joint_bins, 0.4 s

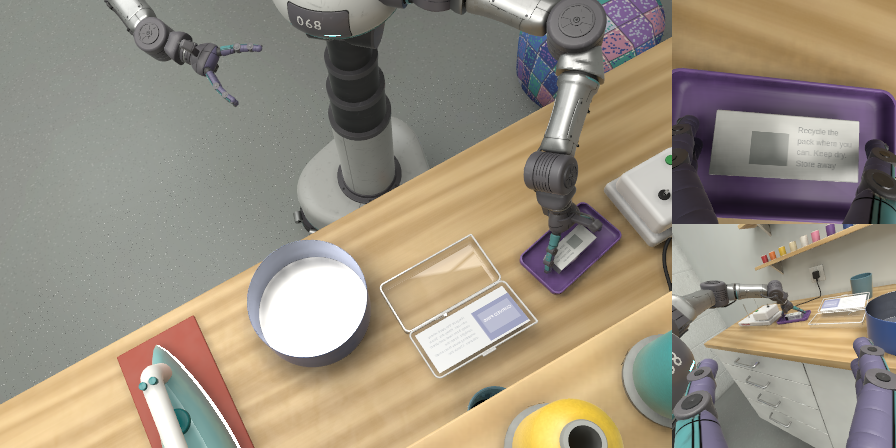R joints 142 79 30 138 14 -27 -5, 250 -90 1063, 17 98 -7, 95 -18 -25, 83, tips 0 -50 96, 8 49 97, -8 49 97. L joints 107 78 54 84 65 59 -15, 351 495 880, 29 41 -87, 84 -54 2, 83, tips 0 58 92, 8 -56 93, -8 -56 92. Torso joints 311. Camera 797 341 1927, -34 -21 -91, -28 95 -12

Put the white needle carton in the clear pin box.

128 128 128 128 128 128 128 255 128 128 128 128 128 128 128 128 128 146 133 134 135 129 152 117 255 128 128 128 128 128 128 128 128 128 128
